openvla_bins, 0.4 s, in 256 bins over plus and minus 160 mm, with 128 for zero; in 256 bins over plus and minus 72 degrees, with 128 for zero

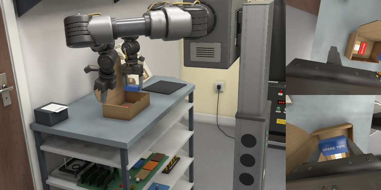R -51 -45 1758, 5 95 32, 90 9 -42, 79. L -175 19 1470, -16 80 57, 42 -47 78, 0. Base. Camera 628, -5 -95 -32

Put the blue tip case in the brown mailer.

126 129 125 128 128 128 160 128 128 128 128 128 128 0 128 128 128
